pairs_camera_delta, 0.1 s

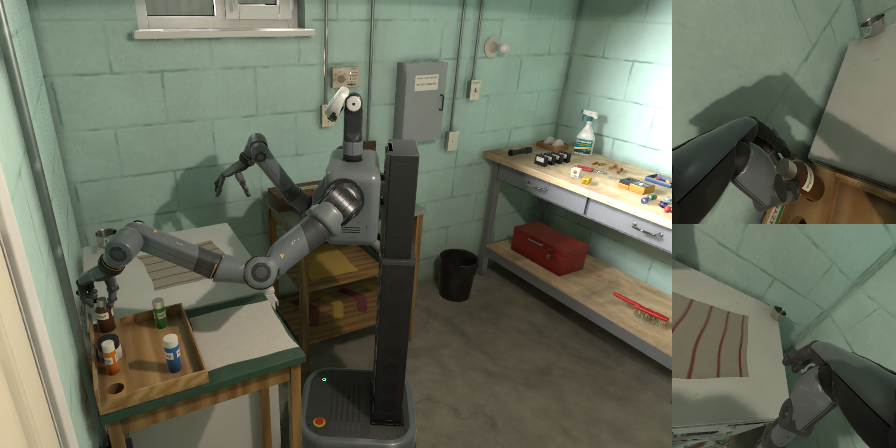R -403 -120 1941, -1 91 41, -100 -4 5, 96, tips 17 -13 122, 29 106 123, 6 107 125, -18 107 121. L -641 211 1357, -5 91 42, 98 13 -16, 33, tips 17 -22 123, 26 -72 125, 6 -72 125, -13 -40 66. Base. Camera 886, 1 -91 -41

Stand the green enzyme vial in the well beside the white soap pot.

R: position x=+0 y=+0 z=+0 | L: position x=+0 y=-8 z=-4 grip=+1 thumb thumb_x=+0 thumb_y=+0 thumb_z=+0 index index_x=+0 index_y=+0 index_z=+0 middle middle_x=+0 middle_y=+0 middle_z=+0 ring ring_x=+0 ring_y=+0 ring_z=+0
